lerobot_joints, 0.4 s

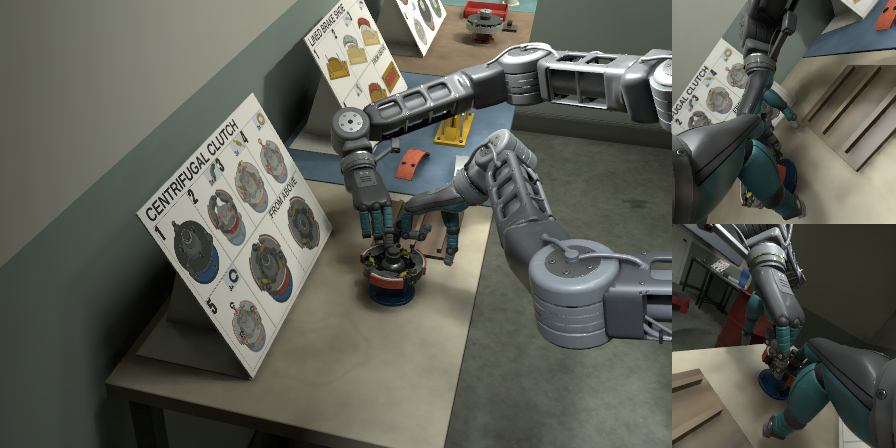R joints 64 61 -77 78 140 -79 -92, 497 -289 48, -13 36 -92, -8 93 37, 51, tips 16 2 125, 15 92 125, 6 44 74, -10 40 66. L joints 75 -16 -93 80 34 -85 66, 435 -255 60, 15 17 -97, -88 48 -5, 55, tips 15 2 124, 12 -94 125, 6 -43 74, -10 -40 66. Torso joints 288. Base. Camera 656 793 802, -6 -84 -55, -100 7 1
{"right_j1.pos": 63.8, "right_j2.pos": 61.3, "right_j3.pos": -76.8, "right_j4.pos": 77.6, "right_j5.pos": 140.4, "right_j6.pos": -78.6, "right_j7.pos": -91.6, "right_grip.pos": 53, "right_thumb_x.pos": 15.6, "right_thumb_y.pos": 1.8, "right_thumb_z.pos": 124.9, "right_index_x.pos": 14.8, "right_index_y.pos": 92.4, "right_index_z.pos": 125.1, "right_middle_x.pos": 6.3, "right_middle_y.pos": 43.5, "right_middle_z.pos": 74.1, "right_ring_x.pos": -9.8, "right_ring_y.pos": 40.3, "right_ring_z.pos": 66.1, "left_j1.pos": 75.0, "left_j2.pos": -16.4, "left_j3.pos": -92.9, "left_j4.pos": 79.7, "left_j5.pos": 33.9, "left_j6.pos": -84.8, "left_j7.pos": 66.2, "left_grip.pos": 58, "left_thumb_x.pos": 15.3, "left_thumb_y.pos": 1.7, "left_thumb_z.pos": 124.0, "left_index_x.pos": 11.7, "left_index_y.pos": -93.7, "left_index_z.pos": 125.2, "left_middle_x.pos": 6.2, "left_middle_y.pos": -43.5, "left_middle_z.pos": 74.4, "left_ring_x.pos": -9.8, "left_ring_y.pos": -40.2, "left_ring_z.pos": 66.1, "t1.pos": 288.3, "forward.pos": 0.0, "left.pos": 0.0, "turn_left.pos": 0.0}

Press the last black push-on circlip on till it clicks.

{"right_j1.pos": 63.8, "right_j2.pos": 61.3, "right_j3.pos": -76.8, "right_j4.pos": 77.6, "right_j5.pos": 140.4, "right_j6.pos": -78.6, "right_j7.pos": -91.6, "right_grip.pos": 53, "right_thumb_x.pos": 15.6, "right_thumb_y.pos": 1.7, "right_thumb_z.pos": 124.9, "right_index_x.pos": 14.7, "right_index_y.pos": 92.6, "right_index_z.pos": 125.1, "right_middle_x.pos": 6.3, "right_middle_y.pos": 43.6, "right_middle_z.pos": 74.8, "right_ring_x.pos": -9.8, "right_ring_y.pos": 40.3, "right_ring_z.pos": 66.2, "left_j1.pos": 75.1, "left_j2.pos": -18.2, "left_j3.pos": -93.3, "left_j4.pos": 77.7, "left_j5.pos": 33.1, "left_j6.pos": -86.7, "left_j7.pos": 67.7, "left_grip.pos": 58, "left_thumb_x.pos": 15.3, "left_thumb_y.pos": 1.7, "left_thumb_z.pos": 124.0, "left_index_x.pos": 14.7, "left_index_y.pos": -94.7, "left_index_z.pos": 125.2, "left_middle_x.pos": 6.3, "left_middle_y.pos": -43.5, "left_middle_z.pos": 74.5, "left_ring_x.pos": -9.8, "left_ring_y.pos": -40.2, "left_ring_z.pos": 65.8, "t1.pos": 288.3, "forward.pos": 0.0, "left.pos": 0.0, "turn_left.pos": 0.0}
